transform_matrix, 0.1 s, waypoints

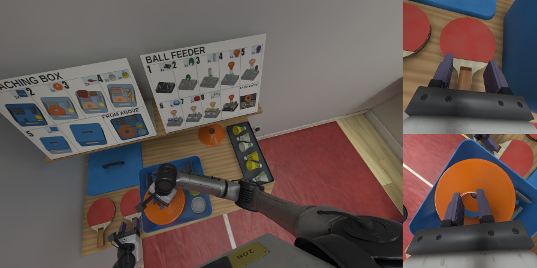R 260 149 1055, -37 44 -82, 78 63 -1, 25. L 230 361 873, 84 -7 -53, -8 -100 0, 56. Base. Head -21 67. Camera 215 -21 1743, 37 -14 -92, -35 -94 0
right matrix: -0.510 0.778 -0.367 0.260 0.638 0.629 0.444 0.149 0.576 -0.008 -0.817 1.055; gripper: 0.025
left matrix: 0.530 -0.077 0.844 0.230 -0.039 -0.997 -0.066 0.361 0.847 0.002 -0.532 0.873; gripper: 0.056
base: 0.000 0.000 0.000
head: -0.359 1.162

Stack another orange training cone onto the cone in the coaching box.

right matrix: -0.485 0.778 -0.400 0.265 0.600 0.629 0.494 0.142 0.636 -0.001 -0.772 1.057; gripper: 0.028
left matrix: 0.535 -0.069 0.842 0.230 -0.032 -0.998 -0.061 0.361 0.845 0.006 -0.536 0.874
base: -0.001 -0.001 0.001
head: -0.364 1.161
